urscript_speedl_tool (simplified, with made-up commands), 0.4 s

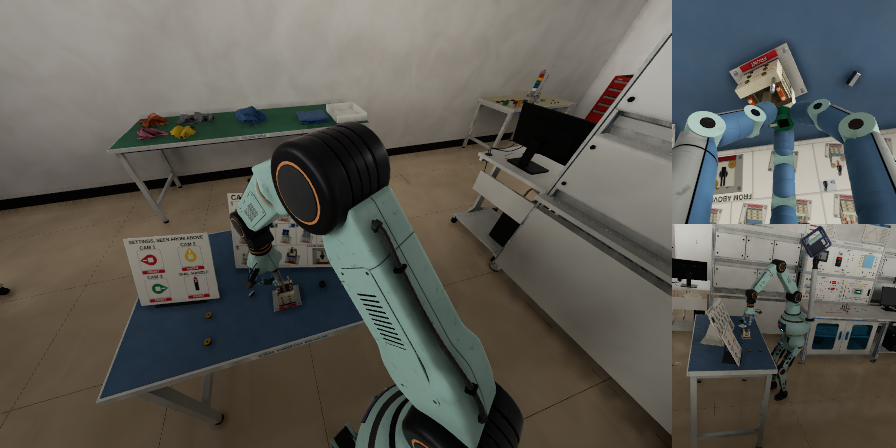R -202 606 401, 0 100 0, -78 0 63, 13, tips 0 -15 146, 12 7 146, -13 7 146. Base. Camera 748, 0 68 74, 100 0 0

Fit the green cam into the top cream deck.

speedl(in_tool([-0.053, -0.020, 0.031, -0.01, -0.01, -0.35]), a=5)
rq_move(254)
set_thumb([0.000, 0.000, 0.000])
set_index([0.000, 0.000, 0.000])
set_middle([0.000, 0.000, 0.000])
set_base([0.000, 0.000, 0.000])
